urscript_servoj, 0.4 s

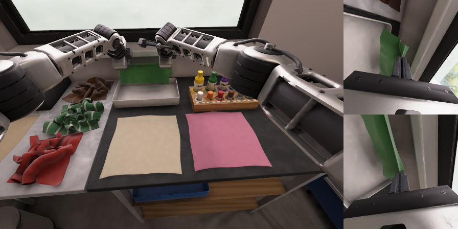R joints 87 2 -86 36 -123 53 -44, 744 -58 150, 71 3 -70, 70 -5 71, 2. L joints 87 7 -86 36 65 -49 -59, 757 102 150, 70 -9 -71, 71 -5 71, 2. Torso joints 440. Base. Head -8 45. Camera 120 -11 436, 70 -10 -71, -14 -99 0
servoj([1.5181, 0.0317, -1.5023, 0.6354, -2.1472, 0.9192, -0.7636]) # right
rq_move(250) # right
servoj([1.5175, 0.1236, -1.4927, 0.6197, 1.1342, -0.8484, -1.0270]) # left
rq_move(250) # left
set_torso([0.440])
set_base([0.000, 0.000, 0.0000])
set_head([-0.1384, 0.7856])

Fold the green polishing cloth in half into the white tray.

servoj([1.4758, 0.0413, -1.5183, 0.6561, -2.1647, 0.8974, -0.7298]) # right
rq_move(248) # right
servoj([1.4738, 0.1280, -1.4983, 0.6304, 1.1133, -0.8329, -1.0108]) # left
rq_move(248) # left
